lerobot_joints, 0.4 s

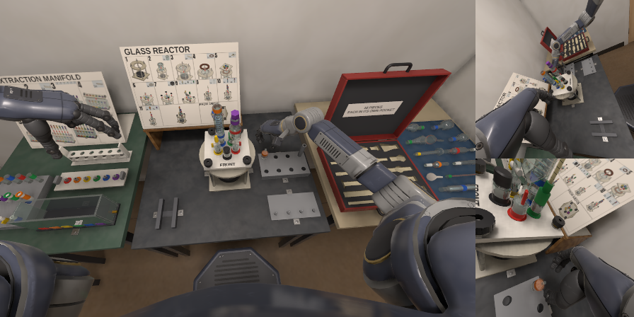R joints 50 52 -82 80 60 -54 -15, 552 -163 108, 0 0 -100, 76 65 0, 40, tips 15 19 124, 24 74 125, 7 74 125, -10 40 66, -21 39 60. L joints 79 79 -52 104 112 -100 -34, 369 295 404, 0 0 -100, -44 90 0, 96, tips 15 11 123, 24 -105 124, 6 -105 125, -10 -40 66, -22 -39 59. Torso joints 646. Base. Camera 103 -5 718, 53 -5 -84, -8 -100 0
{"right_j1.pos": 49.8, "right_j2.pos": 51.7, "right_j3.pos": -82.3, "right_j4.pos": 80.3, "right_j5.pos": 60.2, "right_j6.pos": -54.1, "right_j7.pos": -15.4, "right_grip.pos": 42, "right_thumb_x.pos": 14.7, "right_thumb_y.pos": 19.3, "right_thumb_z.pos": 124.1, "right_index_x.pos": 24.1, "right_index_y.pos": 74.1, "right_index_z.pos": 124.9, "right_middle_x.pos": 6.6, "right_middle_y.pos": 74.5, "right_middle_z.pos": 125.4, "right_ring_x.pos": -10.1, "right_ring_y.pos": 40.1, "right_ring_z.pos": 66.2, "right_little_x.pos": -21.1, "right_little_y.pos": 38.8, "right_little_z.pos": 59.7, "left_j1.pos": 79.4, "left_j2.pos": 78.6, "left_j3.pos": -51.9, "left_j4.pos": 103.9, "left_j5.pos": 112.2, "left_j6.pos": -100.0, "left_j7.pos": -33.6, "left_grip.pos": 100, "left_thumb_x.pos": 15.1, "left_thumb_y.pos": 11.3, "left_thumb_z.pos": 123.3, "left_index_x.pos": 23.7, "left_index_y.pos": -105.1, "left_index_z.pos": 124.4, "left_middle_x.pos": 6.0, "left_middle_y.pos": -105.1, "left_middle_z.pos": 125.5, "left_ring_x.pos": -9.7, "left_ring_y.pos": -39.8, "left_ring_z.pos": 65.7, "left_little_x.pos": -21.6, "left_little_y.pos": -39.3, "left_little_z.pos": 59.3, "t1.pos": 646.2, "forward.pos": 0.0, "left.pos": 0.0, "turn_left.pos": 0.0}

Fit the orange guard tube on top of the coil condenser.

{"right_j1.pos": 50.0, "right_j2.pos": 50.4, "right_j3.pos": -82.8, "right_j4.pos": 78.9, "right_j5.pos": 59.7, "right_j6.pos": -52.7, "right_j7.pos": -16.7, "right_grip.pos": 41, "right_thumb_x.pos": 14.8, "right_thumb_y.pos": 19.4, "right_thumb_z.pos": 124.2, "right_index_x.pos": 24.1, "right_index_y.pos": 74.2, "right_index_z.pos": 124.9, "right_middle_x.pos": 6.5, "right_middle_y.pos": 73.8, "right_middle_z.pos": 125.3, "right_ring_x.pos": -10.2, "right_ring_y.pos": 40.1, "right_ring_z.pos": 66.3, "right_little_x.pos": -20.7, "right_little_y.pos": 38.8, "right_little_z.pos": 59.7, "left_j1.pos": 79.4, "left_j2.pos": 78.7, "left_j3.pos": -51.9, "left_j4.pos": 103.9, "left_j5.pos": 112.2, "left_j6.pos": -100.0, "left_j7.pos": -33.6, "left_grip.pos": 100, "left_thumb_x.pos": 14.7, "left_thumb_y.pos": 11.3, "left_thumb_z.pos": 123.4, "left_index_x.pos": 23.6, "left_index_y.pos": -105.2, "left_index_z.pos": 125.0, "left_middle_x.pos": 6.4, "left_middle_y.pos": -105.1, "left_middle_z.pos": 125.4, "left_ring_x.pos": -9.9, "left_ring_y.pos": -40.0, "left_ring_z.pos": 65.0, "left_little_x.pos": -21.2, "left_little_y.pos": -39.0, "left_little_z.pos": 59.3, "t1.pos": 646.2, "forward.pos": 0.0, "left.pos": 0.1, "turn_left.pos": 0.0}
